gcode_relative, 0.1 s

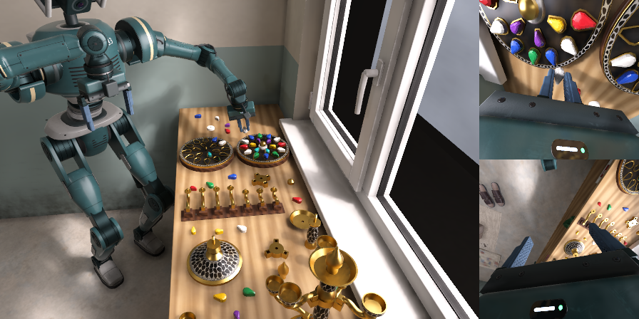R 397 -128 1060, 0 0 -100, 0 100 0, 110. L 381 463 767, -2 26 -96, -70 -70 -18, 19. Base. Camera 1205 -528 1505, -53 62 -57, 76 65 0

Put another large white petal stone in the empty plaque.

T2 G91 G1 X0.7 Y-12.4 Z0.1 A-0.7 B3.1 C-10.3 S10.8
